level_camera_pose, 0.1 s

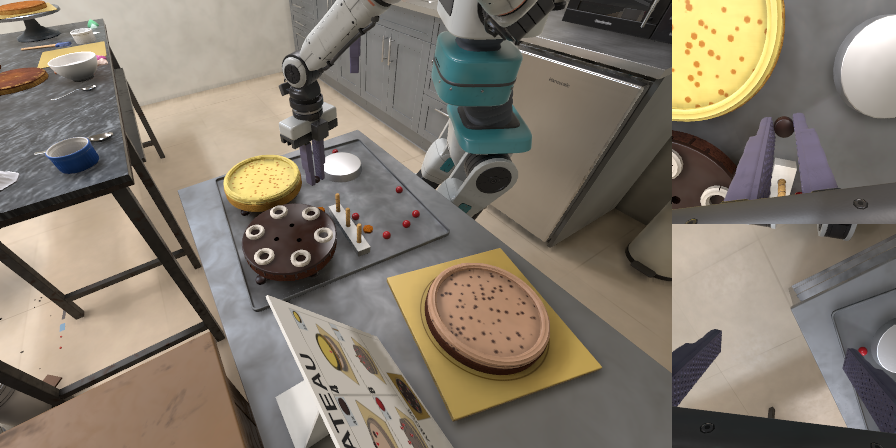R 43 327 1000, 0 100 0, -8 0 -100, 128. L -73 477 638, 0 100 0, 70 -1 71, 20. Base. Camera 545, -3 71 70, 100 5 0
R511582500500600500492500400128 L482619410500600500570499571020 B500500500

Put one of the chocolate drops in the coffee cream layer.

L483619409500600500570500571017
